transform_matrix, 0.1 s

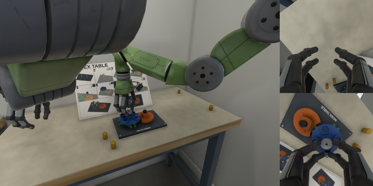R 457 -18 889, 0 0 -100, -47 89 0, 26, tips 19 -20 147, 18 22 147, -18 11 144, -18 -12 144. L 542 322 923, 0 0 -100, 74 -67 0, 43, tips 18 30 146, 18 -30 146, -18 -30 146, -18 30 146. Base. Camera -24 217 1183, 78 -51 -37, -56 -83 -3
right matrix: -0.885 -0.466 0.000 0.457 -0.466 0.885 0.002 -0.018 -0.001 0.002 -1.000 0.889; gripper: 0.026; thumb: 0.019 -0.020 0.147; index: 0.018 0.022 0.147; middle: -0.018 0.011 0.144; ring: -0.018 -0.012 0.144
left matrix: 0.671 0.741 0.001 0.542 0.741 -0.671 -0.002 0.322 -0.001 0.002 -1.000 0.923; gripper: 0.043; thumb: 0.018 0.030 0.146; index: 0.018 -0.030 0.146; middle: -0.018 -0.030 0.146; ring: -0.018 0.030 0.146
base: 0.000 0.000 0.000

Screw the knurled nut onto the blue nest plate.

right matrix: -1.000 -0.022 0.000 0.458 -0.022 1.000 0.001 -0.026 0.000 0.001 -1.000 0.889; gripper: 0.011; thumb: 0.019 -0.010 0.144; index: 0.016 0.007 0.142; middle: -0.018 0.009 0.143; ring: -0.018 -0.010 0.144
left matrix: 0.671 0.741 -0.001 0.542 0.741 -0.671 -0.001 0.322 -0.001 0.000 -1.000 0.922; gripper: 0.044; index: 0.018 -0.030 0.147; middle: -0.018 -0.030 0.147; ring: -0.018 0.030 0.147
